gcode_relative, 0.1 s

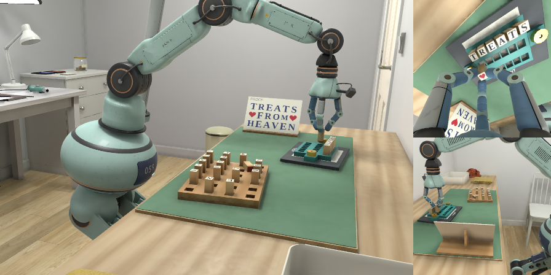R 598 35 92, 0 0 -100, -92 -39 0, 17, tips 0 -17 146, 14 8 146, -14 8 146. Base. Camera 652 -1195 345, -31 92 -24, 94 33 3

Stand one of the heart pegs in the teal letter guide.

G91 G1 X-0.3 Y-0.3 Z-4.9 A0.0 B0.0 C0.0 S1.6
